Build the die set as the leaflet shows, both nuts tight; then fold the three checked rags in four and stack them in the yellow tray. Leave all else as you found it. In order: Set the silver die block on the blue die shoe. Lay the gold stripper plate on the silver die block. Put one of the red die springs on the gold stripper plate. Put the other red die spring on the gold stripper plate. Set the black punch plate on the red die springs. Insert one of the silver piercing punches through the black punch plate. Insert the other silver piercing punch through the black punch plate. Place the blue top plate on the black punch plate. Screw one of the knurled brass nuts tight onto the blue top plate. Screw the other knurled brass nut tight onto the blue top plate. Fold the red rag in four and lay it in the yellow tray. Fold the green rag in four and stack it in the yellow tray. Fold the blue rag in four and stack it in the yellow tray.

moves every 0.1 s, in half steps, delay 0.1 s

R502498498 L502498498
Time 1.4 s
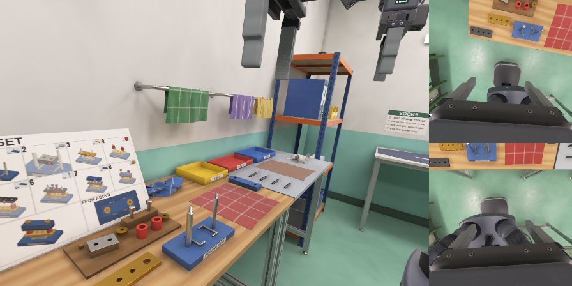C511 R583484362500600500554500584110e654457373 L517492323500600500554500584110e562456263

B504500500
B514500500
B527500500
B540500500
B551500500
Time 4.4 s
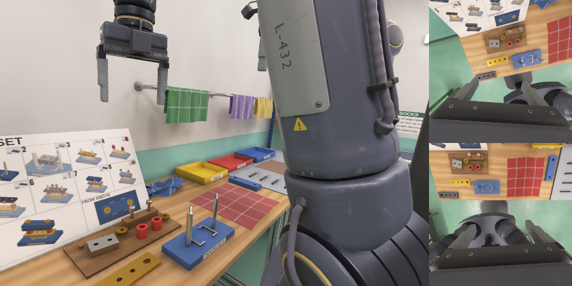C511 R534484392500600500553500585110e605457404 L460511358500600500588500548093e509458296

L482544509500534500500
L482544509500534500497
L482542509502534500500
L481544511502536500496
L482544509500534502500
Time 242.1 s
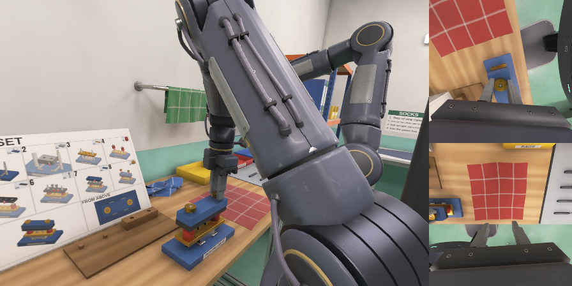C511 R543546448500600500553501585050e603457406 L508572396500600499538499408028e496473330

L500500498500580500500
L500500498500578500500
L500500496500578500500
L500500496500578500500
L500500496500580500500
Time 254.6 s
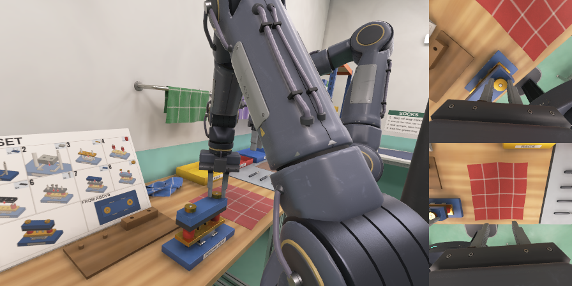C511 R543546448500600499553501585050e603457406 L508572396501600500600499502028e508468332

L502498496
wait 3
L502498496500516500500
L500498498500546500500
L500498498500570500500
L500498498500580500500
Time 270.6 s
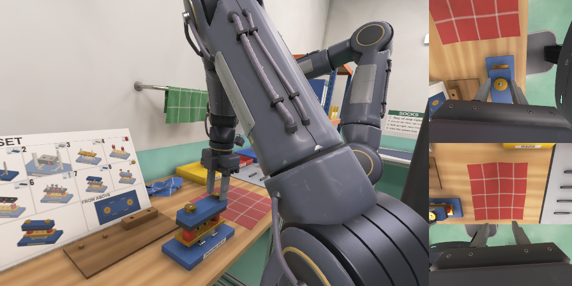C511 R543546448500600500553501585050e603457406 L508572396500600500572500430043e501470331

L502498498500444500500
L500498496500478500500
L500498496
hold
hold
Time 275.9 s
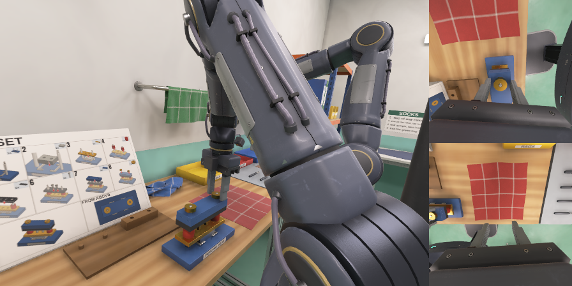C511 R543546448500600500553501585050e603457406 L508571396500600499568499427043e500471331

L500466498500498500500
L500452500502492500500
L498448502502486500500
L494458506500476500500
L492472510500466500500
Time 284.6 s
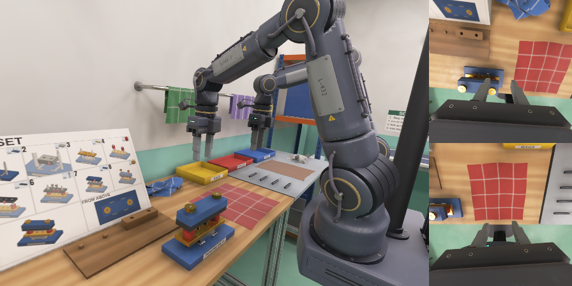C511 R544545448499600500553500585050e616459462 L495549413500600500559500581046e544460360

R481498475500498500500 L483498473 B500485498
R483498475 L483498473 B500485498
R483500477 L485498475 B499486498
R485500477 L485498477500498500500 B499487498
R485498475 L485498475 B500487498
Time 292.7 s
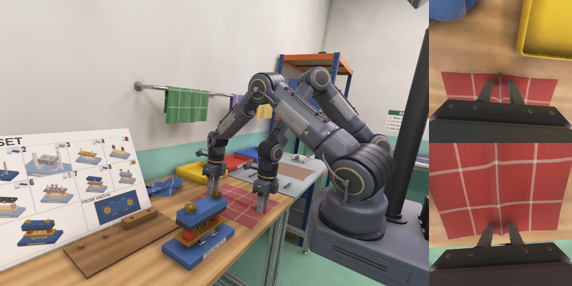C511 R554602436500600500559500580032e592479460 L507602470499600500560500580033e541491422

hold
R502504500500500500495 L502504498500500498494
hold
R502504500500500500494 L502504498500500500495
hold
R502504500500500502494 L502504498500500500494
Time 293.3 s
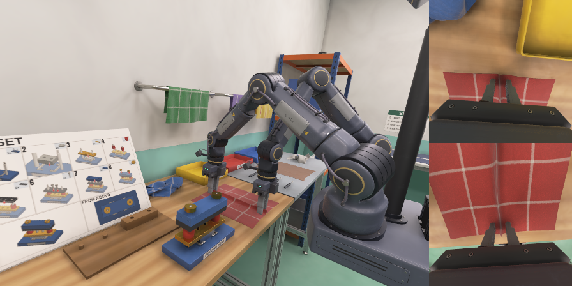C511 R554602436500600500559500580022e592479460 L507602470500600500560500580022e540491422

hold
R502504500500500500494 L502504498500500500494
hold
R502504500500500500497 L502504498498500500496
hold
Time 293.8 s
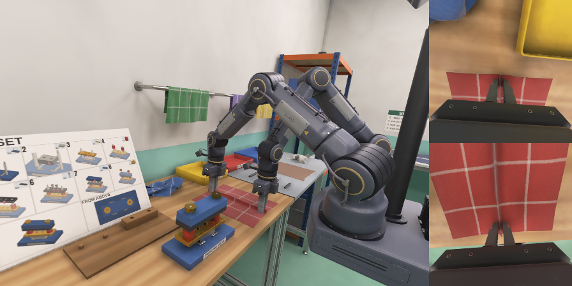C511 R554602436500600500559500580006e592479460 L507602470500600500560500580005e540491422

R502504500500500500495 L502504500500500500495
hold
hold
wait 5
R504494498 L502492500
R504480498 L502480500
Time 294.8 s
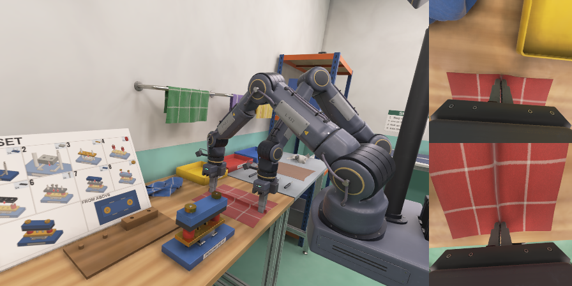C511 R554602436500600500559500580002e592479460 L507602470500600500560500580002e540491422

R502462498 L502462500
R504450498502500500500 L504450500
R504444500 L502442500500498500500
R504442500 L502440500
R504440502 L504438504
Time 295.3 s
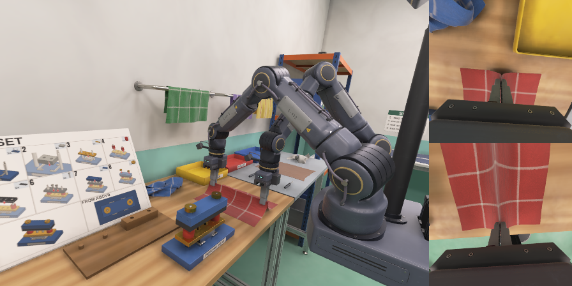C511 R554591436500600500559500580002e600472462 L507590470500600500559500581002e543484418

R510442508 L509442510
R517444519 L515444521
R525452527500502500500 L521452529
R530460536 L528460537
R534470540 L532470540
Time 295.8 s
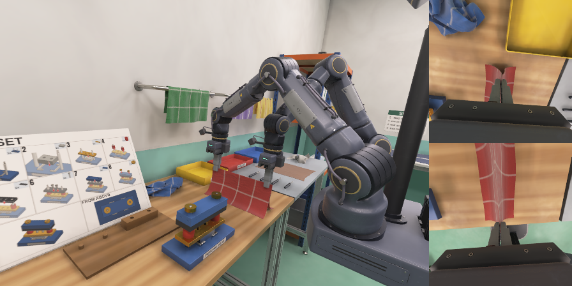C511 R558576441499600500560500580002e612465468 L511576476500600500559500581002e548480418

R536478542 L534478546
R536484544 L536484546
R538488548 L538486548
R540490548 L538488548
R540490546 L538490548
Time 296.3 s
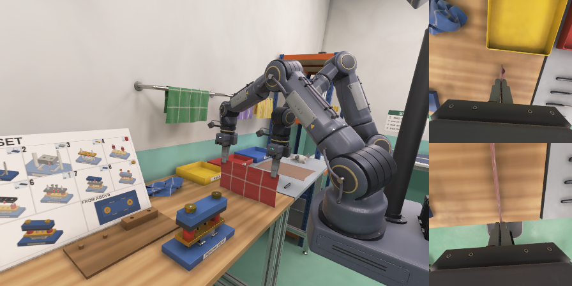C511 R567571454500600500560500580002e624460475 L520571488500600500559500581002e553482425

R538490544 L536490546
R534492540 L530492542
R528494533 L526494535
R521494523 L519494525
R513496515 L513494515
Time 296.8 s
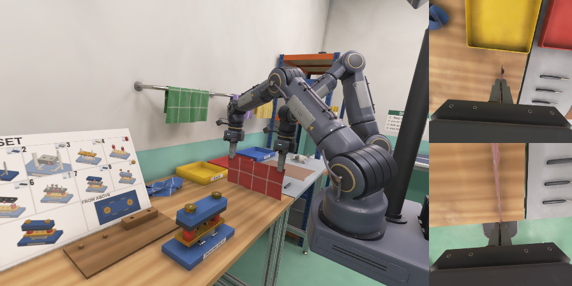C511 R575569465499600500560500580002e633459479 L528569499500600500559500581002e557485431

R508498506 L506496506
hold
hold
hold
hold
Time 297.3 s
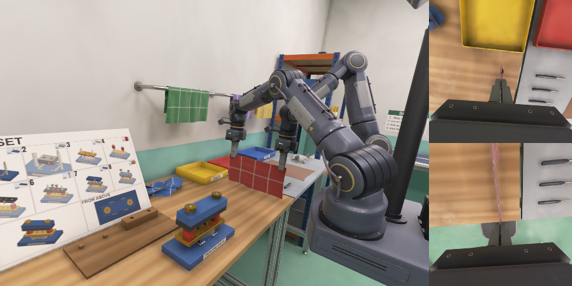C511 R576569466500600500560500580002e634458479 L530569501500600500559500581002e558486432

L500498498500500500500
hold
hold
hold
hold
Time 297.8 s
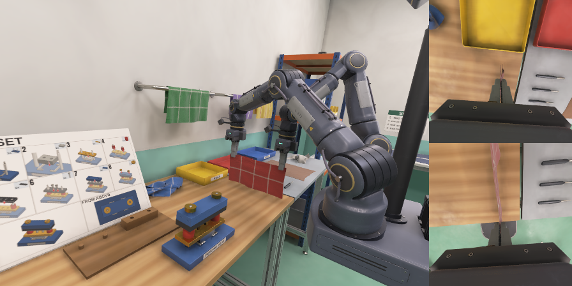C511 R576569466500600500560500580002e634458479 L530569501500600500559500581002e558486432

hold
hold
hold
hold
hold
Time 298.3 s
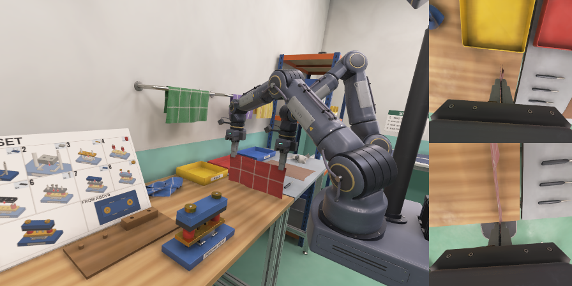C511 R576569466500600500560500580002e634458479 L529569501500600500559500581002e558486432

R500504494 L498504494502500500500
R497510490502498498500 L495510490504500498500
R491514484504498496500 L491514484504500496500
R487518479506500496500 L487518481506502496500
R485522479506500494500 L487520479506502496500
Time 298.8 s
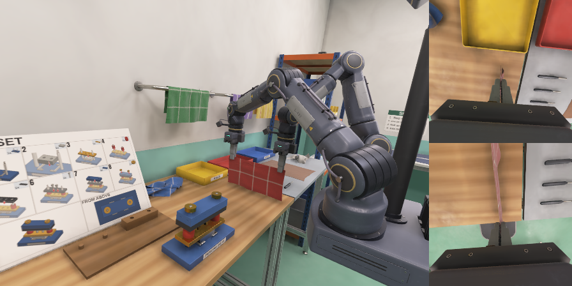C511 R574572464502600503559496580002e628460477 L528572498502600503560496580002e555485429

R483522477506500494500 L485522475506500496500
R485522475506500494500 L485522475508500494500
R485522475508500496500 L483522475508500494500
R485524475508500494500 L485522477508500494500
R483524475506500494500 L485522477508500494500
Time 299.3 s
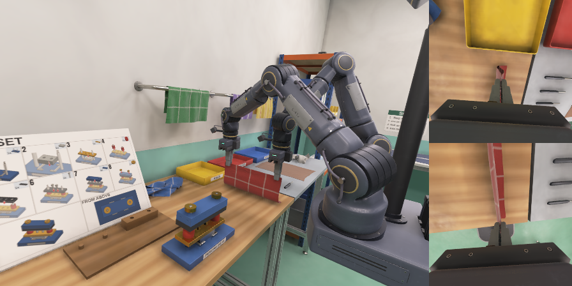C511 R570579458507599510559488580002e616463471 L523579492507599509559488580002e549484424

R485522477506500494500 L483522477508500494500
R485522477508500494500 L485522477508500494500
R485522477508500494500 L485522477508500494500
R485522475508500494500 L485522477508500494500
R485522477508500494500 L485522477508500494500
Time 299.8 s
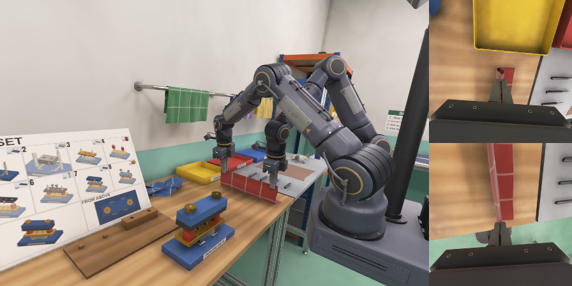C511 R565585451513598517558479579002e605468463 L519585486513598517558479578002e542485418

R485522477508500494500 L483522477508500494500
R485522477506500496500e465528478 L485522477508500494500
R487522475508500494500 L485522477508500494500
R487522477508500494500 L485520477508500494500
R485524477508500494500 L485522477508500494500
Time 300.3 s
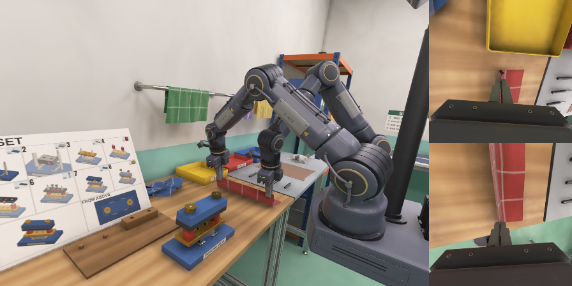C511 R561591445518595524557470577002e595476455 L514592480518595524557470576002e534488411

R485522477506500494500 L483522477508500494500
R487520477508500494500 L485520477508500494500
R485518475508500494500 L485518477508498494500
R485518475508500494500 L485516477508498492500
R487516479508500494500 L485514479508500494500
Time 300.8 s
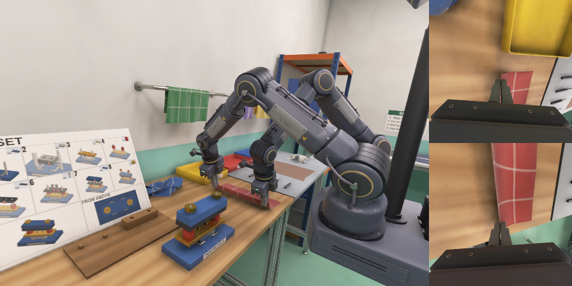C511 R556597439523592531555461574002e588484446 L509597473524592531554461574002e527493404

R491512482506500494500 L489512481508500496500
R495508486504500496500 L493510488506500496500
R496506492502500498500 L496506492
hold
R502500498 L500498500
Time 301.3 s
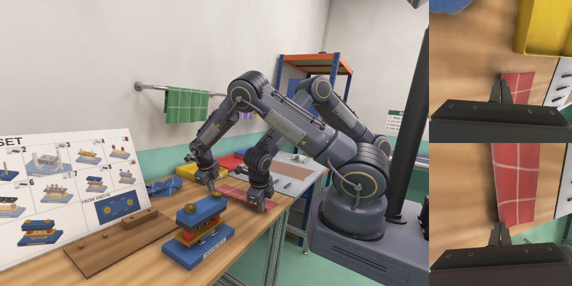C511 R554600436526590535554456572002e585489442 L507600470526590535554456572002e524495400

hold
hold
R502498500502500500518 L502498500500500500518
hold
R504500500
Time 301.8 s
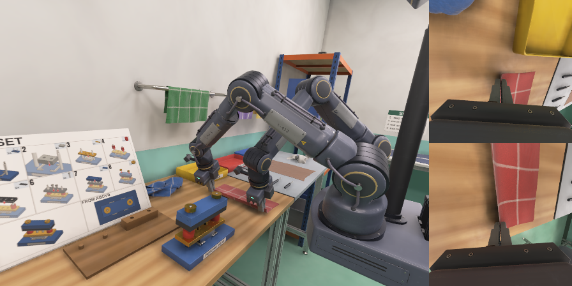C511 R553600436526590536554456572007e585489441 L507600470526590535554456572002e524495400

hold
L504500500
hold
hold
hold
R494494492498498500500 L496494492
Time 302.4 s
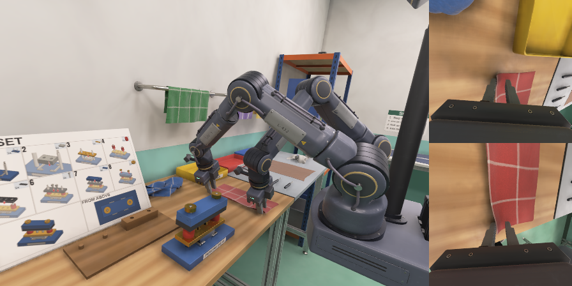C511 R554600436526590536554456572020e585489441 L507600470526590535554456572020e524495400

R489488483 L489488481500502500500
R489476483494490504500 L487478475496508504500
R493464490488482507504 L489466473492516510504
R498454496484476509500 L495458474489524513500
R500454502484472509506 L497460474487528513506
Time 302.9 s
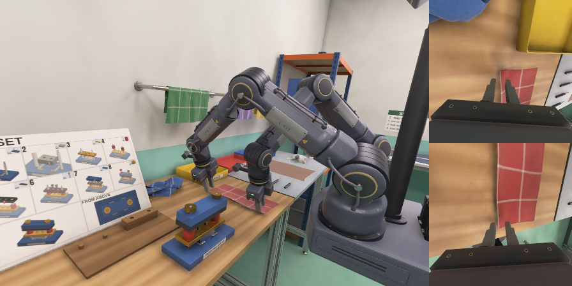C511 R551594432520593531548463580020e589483444 L504594464525592529562462569020e526490397

R502460508484470507500 L499466478489528513500
R505466516484470507508 L503472482493530514507
R511476527488470505500 L509478484495532512500
R512482531488470503500 L511480485495532512500
R514488539490468502500 L513484487497532512500
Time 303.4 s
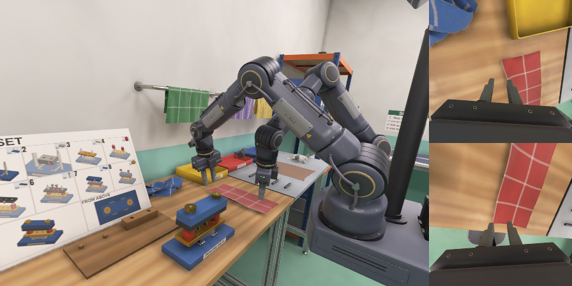C511 R552585437505598521522479595028e597474457 L504586459519597515584476548028e530484397

R514492543490466502504 L515486489499532512504
R516494543490466502500 L515488489500532510500
R516492543492468502500 L517488489500532510500
R516492545492468502500 L517490489500532510500
R514494543490468502504 L516490491500532510504
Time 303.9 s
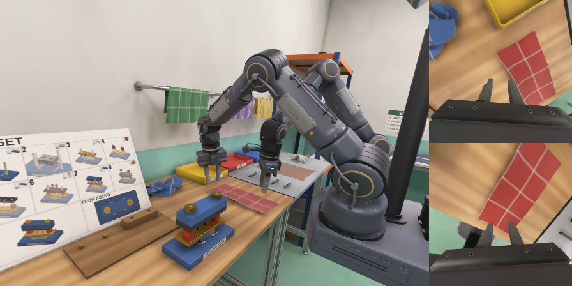C511 R555583449499599513491487599032e605470471 L508583455513599510597485521032e534480395

R516494543490468502500 L516492491500532510500
R516492543490468503500 L518492491502532510500
R516492543490466503500 L519492489502534508500
R516494543492466502503 L521492489502534508503
R510496539492468502500 L522494491502532508500
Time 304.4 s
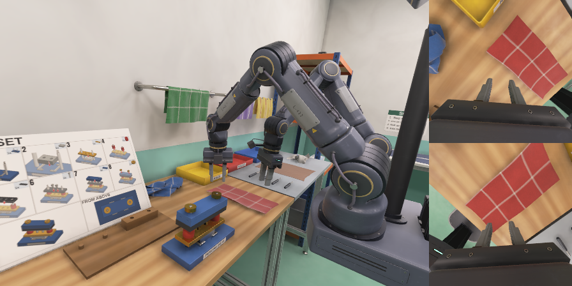C511 R559581460495600503464495593039e614469486 L512582453508599508599493492039e536476392

R504496540492468502500 L524494493502532508500
R496498538492466502500 L528496493502532506500
R484500533494466502503e504526546 L530498491502532506503
R470504531496466502500 L536500494502534504500
R463506528498468502500 L544504496502534500500
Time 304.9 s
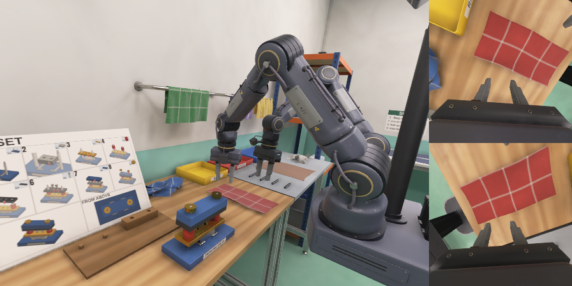C511 R557581470494600494436501577042e617475498 L519581451504600508592500462042e539473389

R463506522498472502500 L542504496502528498500
R467504518498474502500 L538504496502524498500
R475504515500480502500 L528502497502518500500
R484502509500488502500 L520502497502512500500
hold
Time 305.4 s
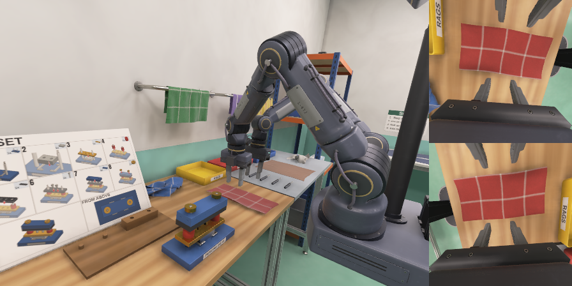C511 R548583475494599491420501560042e613481503 L528582451506599509581500442042e539473388

hold
hold
hold
hold
R500508498 L504508502
R498520496 L506518506
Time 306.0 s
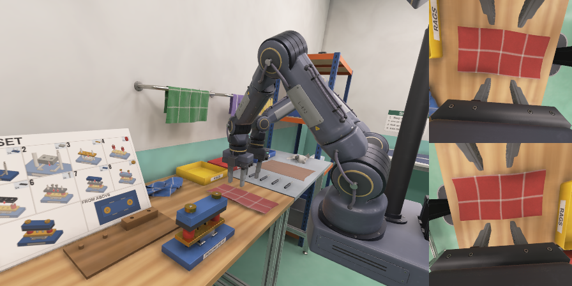C511 R547583476494599491420501559042e612481503 L529583451506599509581500441042e539473388

R496530494502500502500 L508530508
R496536492 L507538510500502500500
R497542490 L507544510
R497544490 L507544510
R496542492 L508542508
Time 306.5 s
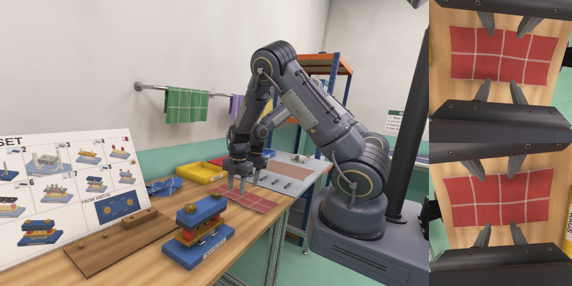C511 R546594474494599492420500559042e606486502 L531594454507599508580500440042e536478396

R498534494 L506534504
R500526496 L504526502
R500516496 L502516502
L502508500
hold
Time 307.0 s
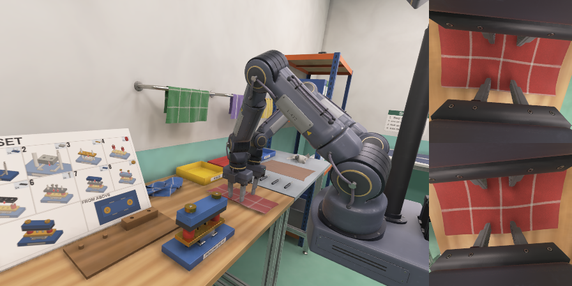C511 R545600473493599492420500559042e602489501 L531601455507599509580500440042e534482400

R502500500
hold
hold
hold
R502502498 L502500500
R500506498 L502506500
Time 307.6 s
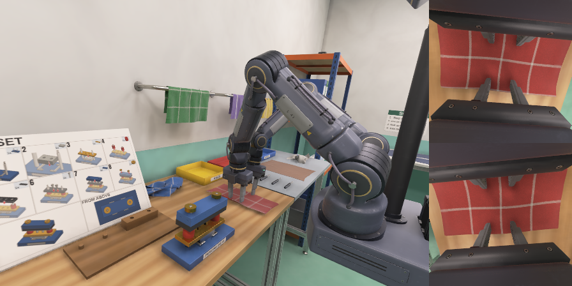C511 R545601473493599492420500559042e602489501 L531601455507599509580500440042e534482400

R500508498 L502510500
R500508498 L502508500
R502506498 L502506498
hold
L500504498
hold
R502504498500500500496 L500504498498498500496
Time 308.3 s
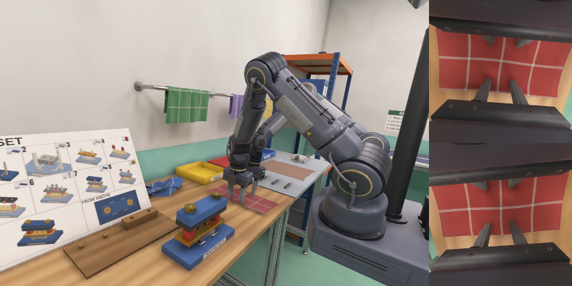C511 R545602473493599492420500559042e601490501 L532602455506599509580500440042e534483401

hold
L502504498500500500500
hold
hold
hold
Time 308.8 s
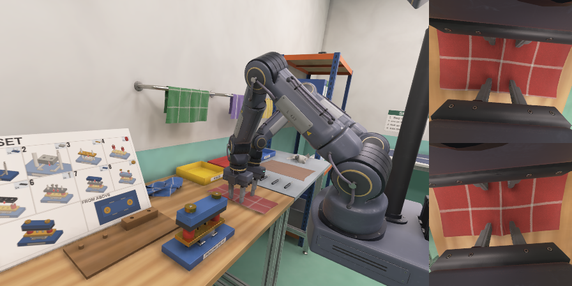C511 R545602473494599492420500559039e601490501 L532602455506599509580500440039e534482401

R502504498500500500494 L500504498500500498494
hold
hold
hold
R502504500500500500494 L502506498500500500495
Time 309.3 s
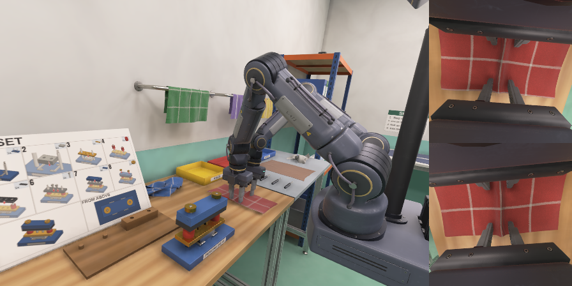C511 R545602472494599492420500559033e601490501 L531602455507599509580500440033e533483401

L502504498
L502504496
hold
R502506498500500500494 L502504496498498500493
hold
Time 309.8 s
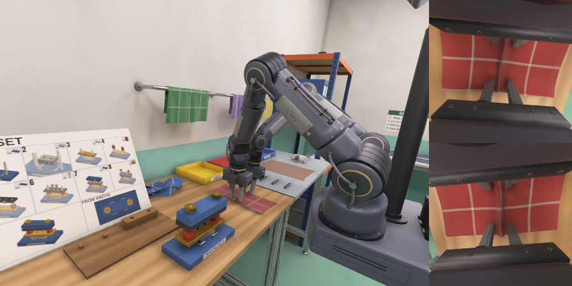C511 R545602472494599492420500559022e601490501 L531602455506599509580500440021e534483401

R502504500 L502506498500500500500
hold
R502504498500500502494 L502504498500500500495
hold
R502504500500500500500
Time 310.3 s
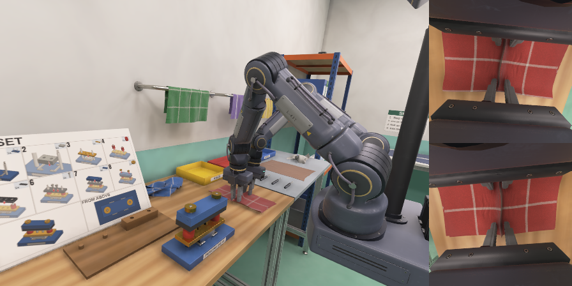C511 R545602472493599492420499559016e601490501 L532602455506599509580500440017e534483401

hold
R502506498500500500494 L502504498500500500494
hold
hold
R502504500
R502504500500500500497 L500504498500500498496
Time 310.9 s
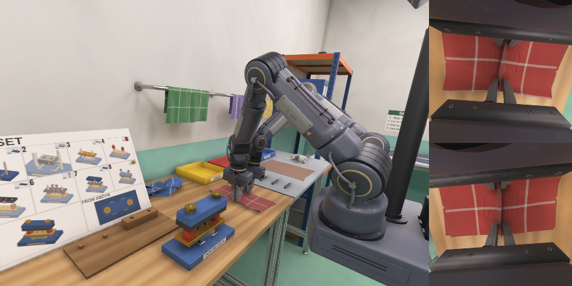C511 R545602473493599492420499559011e601490501 L532602455506599509580500440012e534482401

R502504498500500500497
hold
L502506498
R502506498500500500495 L502506498500500500495
L502504498
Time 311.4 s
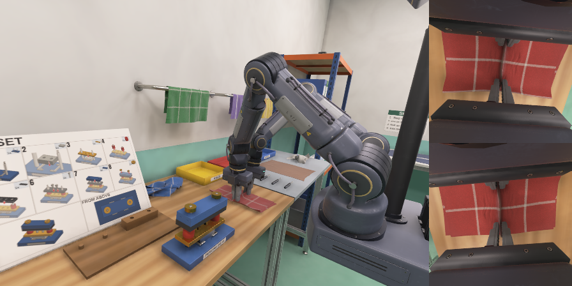C511 R545602472493599492420499559003e601490501 L531602455507599509580500440004e533483401

R502504500
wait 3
L502506496
hold
R502506498
hold
hold
R502494500 L502494496
R502482500 L502482496
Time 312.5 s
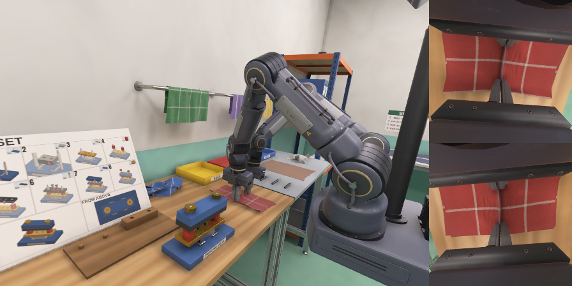C511 R545601473493599492420499559002e601490501 L532602455507599509580500440003e534482401

R502466498 L502466498
R504454498 L502454498
R502446500 L502446500
R502442500498500500500 L502442498
R502442502 L502442500
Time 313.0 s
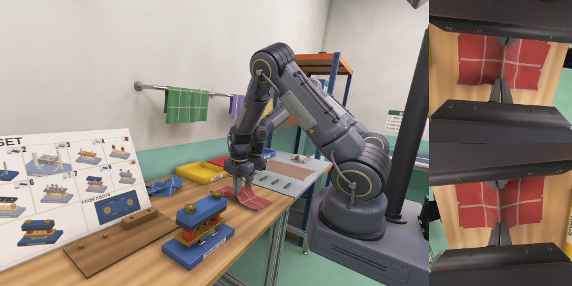C511 R545589473493599492420499560002e607484501 L532589455507599509580500440003e537476394

R500442502 L502442500498498502500
R500442506502500500500 L500442504500498502500
R498444508502500502500 L498444508502500502500
R495446516504500504500 L495446516504500506500
R493450524506500506500 L493450524504500508500
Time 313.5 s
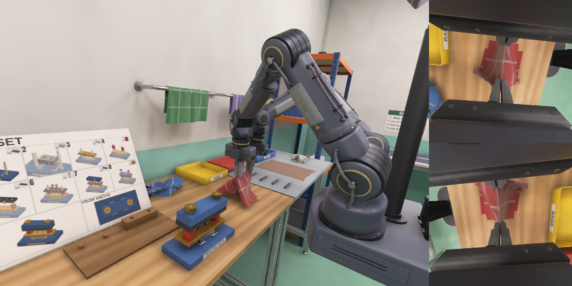C511 R544574475492599493420498560002e614477500 L531574457504599510581503441003e543470389

R490452534507500510500 L488452533507500510500
R488460539509500512500 L488460537509500512500
R484464543511500515500 L486464543511500515500
R484468547511500515500 L484468547511500515500
R484472543511500515500 L484472543509500514500
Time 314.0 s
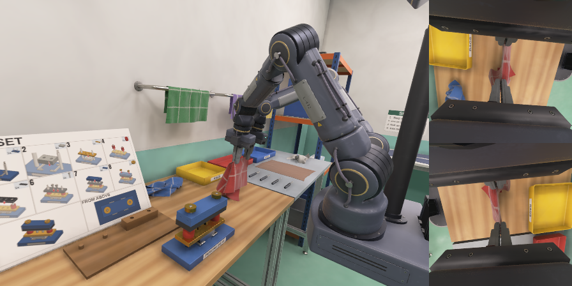C511 R540564486480598501421483559002e622473499 L527564468493598518579517442003e546468390

R486478537509500512500 L488478535507500512500
R493484526508500508500 L491484526508500508500
R495488518506502506500 L493490518506500506500
L498494508
R502498502500500502500
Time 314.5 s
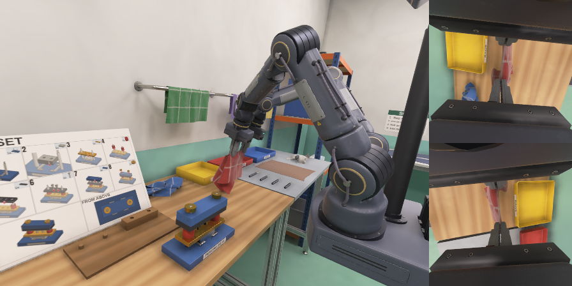C511 R538560492473596507423474558002e624471499 L524560474486596523578525443003e548468393

hold
hold
hold
hold
hold
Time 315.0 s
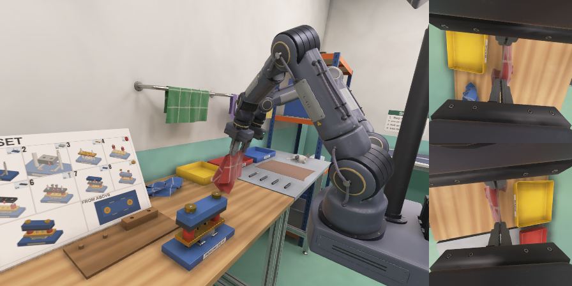C511 R538560492473596506423474558002e625471499 L524560474486596523578525443003e548468393

L500500496
hold
hold
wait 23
R508504496500500498500 L508502496
R514508495 L514508493498500498500
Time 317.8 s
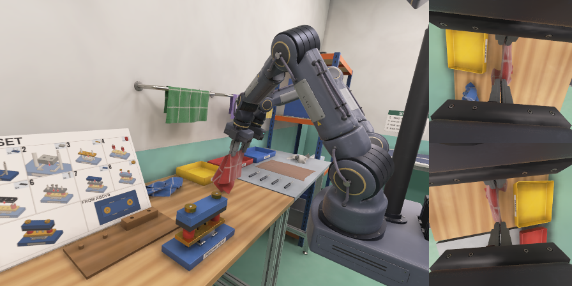C511 R538560492473596506422475558002e625471499 L525560474486596523578525443003e548467393

R522512491498500496500 L522512491
R529516489498500496500 L529518489498500496500
R531522490498500496500 L531520490496500496500
R531524490496500496500 L533524490496500496500
R531526490496500496500 L531526490496500496500
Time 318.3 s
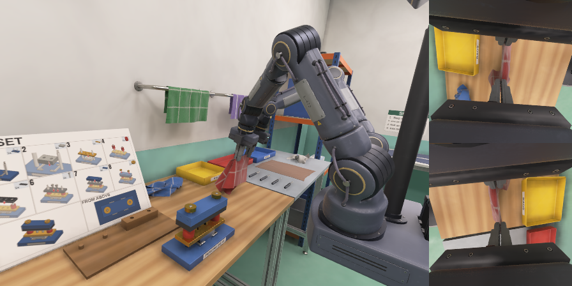C511 R545566490477597504422479558002e626471500 L532566472489597521579521442003e548467394

R531528488498500496500 L531528490496500496500
R531528490498500496500 L529528489498500496500
R527528489496500496500 L527528489498500496500
R528530491496500496500 L526528491498500496500
R528530491498500496500 L529530489496500496500
